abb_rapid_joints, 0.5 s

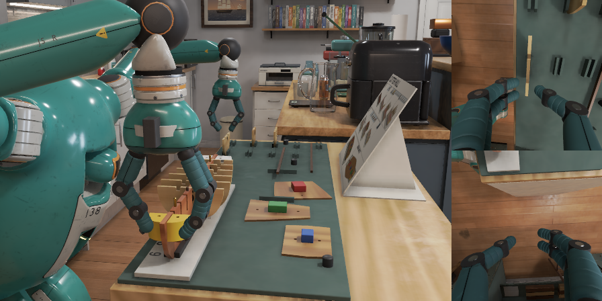R joints 114 108 -69 98 108 -104 20, 435 -467 166, 2 1 -100, 100 0 2, 34, tips 0 -26 145, 12 25 146, -12 25 147. L joints 118 124 -85 112 -72 97 15, 345 496 105, -6 0 -100, 100 0 -6, 24, tips 0 21 145, 12 -20 147, -12 -20 147. Torso joints 381. Base. Camera 596 -1005 384, -16 96 -23, 99 16 0
T_ROB_R: MoveAbsJ [114.0,108.2,-68.9,98.0,108.3,-103.5,19.6], vmax, fine, tool0;
T_ROB_R: g_MoveTo 34.4;
T_ROB_R: Set_thumb [0.0,-26.1,145.0];
T_ROB_R: Set_index [11.5,25.5,146.4];
T_ROB_R: Set_middle [-11.5,25.3,147.0];
T_ROB_L: MoveAbsJ [118.3,124.0,-84.6,112.4,-71.6,97.0,14.9], vmax, fine, tool0;
T_ROB_L: g_MoveTo 23.7;
T_ROB_L: Set_thumb [0.0,21.1,145.2];
T_ROB_L: Set_index [11.5,-19.9,146.6];
T_ROB_L: Set_middle [-11.5,-19.5,146.5];
Set_torso [380.9];
Set_base [0.0,0.0,0.0];

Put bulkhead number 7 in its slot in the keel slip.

T_ROB_R: g_MoveTo 34.2;
T_ROB_R: Set_thumb [0.0,-26.3,145.0];
T_ROB_R: Set_index [11.5,26.1,146.4];
T_ROB_R: Set_middle [-11.5,25.2,147.1];
T_ROB_L: MoveAbsJ [116.7,124.0,-86.1,113.5,-72.5,94.0,15.1], vmax, fine, tool0;
T_ROB_L: g_MoveTo 18.4;
T_ROB_L: Set_thumb [0.0,18.1,144.7];
T_ROB_L: Set_index [11.5,-16.9,146.1];
T_ROB_L: Set_middle [-11.5,-16.6,146.0];
Set_base [0.0,-0.4,0.0];
